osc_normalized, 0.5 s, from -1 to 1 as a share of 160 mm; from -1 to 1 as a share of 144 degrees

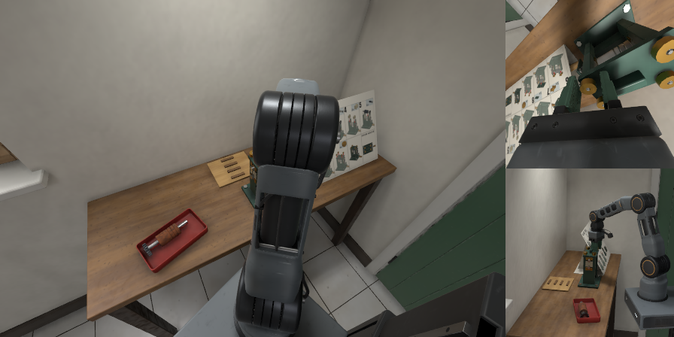R 296 -350 964, 0 0 -100, 65 76 0, 34. Base. Head -45 46. Camera -3 109 1443, 49 -49 -72, -71 -70 0

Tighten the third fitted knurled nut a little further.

[0.000, 0.005, 0.161, 0.000, 0.000, 0.040, 0.28, 0.000, 0.000, 0.000, 0.000, 0.000]
